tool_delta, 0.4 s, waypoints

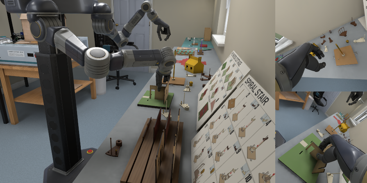R 112 358 1029, -2 99 15, 4 -15 99, 15, tips 16 32 124, 21 62 125, 7 61 125, -10 40 61, -21 38 57. L 175 156 1462, 2 100 -2, -100 1 -8, 18, tips 15 -30 125, 23 -63 125, 6 -63 125, -10 -40 66, -21 -39 60. Base. Camera 438, 0 35 94, 100 0 0

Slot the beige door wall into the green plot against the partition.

R501501463498495516499t499501500i502499500m500500500r500500504l500501502 L500500500500500500501t500500500i500500500m500500500r500500500l500500500 B500500500
